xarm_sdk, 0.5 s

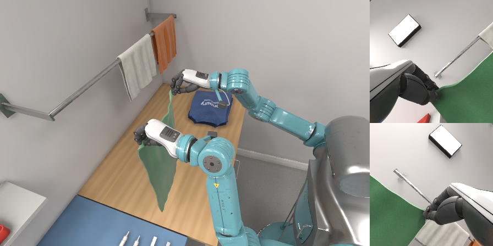R 719 -87 1329, 75 6 -66, 66 6 75, 0, tips 12 48 123, 21 43 123, 3 52 126. L 719 156 1331, 74 -7 -66, -66 6 -75, 0, tips 15 -36 125, 21 -49 125, 5 -48 125. Base. Camera 469 443 1730, 28 -66 -69, -94 -33 -6
right.set_servo_cartesian([718.7, -86.9, 1329.2, 131.5, 0.4, 94.7])
right.set_gripper_position(0)
right.move_thumb(12.5, 47.9, 122.6)
right.move_index(20.9, 42.9, 122.9)
right.move_middle(3.0, 51.6, 126.5)
left.set_servo_cartesian([718.6, 155.9, 1330.7, -131.6, 0.0, -95.1])
left.set_gripper_position(0)
left.move_thumb(15.4, -36.3, 125.4)
left.move_index(21.4, -49.0, 125.3)
left.move_middle(4.9, -47.6, 124.9)
base.move(0.0, 0.0, 0.0)

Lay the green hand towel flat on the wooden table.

right.set_servo_cartesian([759.9, -87.3, 1317.4, 130.1, 0.0, 94.7])
right.move_thumb(19.9, 79.9, 103.3)
right.move_index(17.2, 22.6, 110.4)
right.move_middle(5.5, 36.0, 118.0)
left.set_servo_cartesian([759.8, 155.1, 1318.3, -130.3, 0.1, -95.0])
left.move_thumb(20.3, -77.9, 102.8)
left.move_index(17.5, -22.8, 109.8)
left.move_middle(5.0, -35.2, 117.2)
base.move(0.3, -0.1, 0.0)
